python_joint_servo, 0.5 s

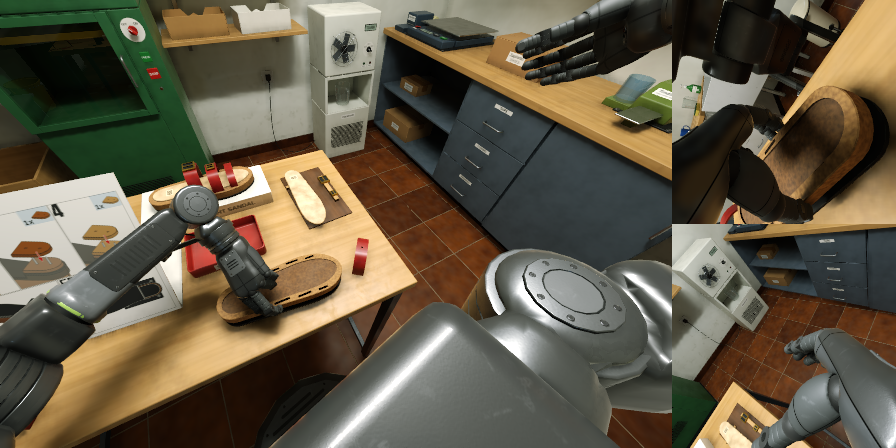R joints 85 135 -43 119 104 -71 101, 236 -545 437, 79 33 -51, 18 -93 -31, 96, tips 15 -12 123, 21 106 124, 4 106 125, -13 107 122, -28 104 102. L joints 69 5 -78 76 109 -96 -130, 339 -87 45, -10 -41 -91, 98 -22 -1, 82, tips 15 1 125, 24 -94 125, 6 -96 125, -10 -42 56, -22 -41 51. Torso joints 287. Base. Head -38 48. Camera 73 -51 552, 49 -41 -77, -61 -79 3
right.servo_j([1.476, 2.352, -0.746, 2.075, 1.817, -1.232, 1.762])
right.gripper.move(0.096)
right.move_thumb(0.015, -0.012, 0.123)
right.move_index(0.021, 0.106, 0.124)
right.move_middle(0.004, 0.106, 0.125)
right.move_ring(-0.013, 0.107, 0.122)
right.move_little(-0.028, 0.104, 0.102)
left.servo_j([1.209, 0.083, -1.363, 1.318, 1.904, -1.682, -2.260])
left.gripper.move(0.082)
left.move_thumb(0.015, 0.001, 0.125)
left.move_index(0.024, -0.094, 0.125)
left.move_middle(0.006, -0.096, 0.125)
left.move_ring(-0.010, -0.042, 0.056)
left.move_little(-0.022, -0.041, 0.051)
torso.move(0.287)
base.move(0.000, 0.000, 0.000)
head.move(-0.661, 0.846)

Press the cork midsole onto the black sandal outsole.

left.servo_j([1.190, 0.080, -1.371, 1.300, 1.886, -1.674, -2.283])
left.gripper.move(0.067)
left.move_thumb(0.017, -0.041, 0.120)
left.move_index(0.022, -0.070, 0.125)
left.move_middle(0.005, -0.075, 0.123)
left.move_ring(-0.011, -0.042, 0.056)
left.move_little(-0.021, -0.041, 0.051)
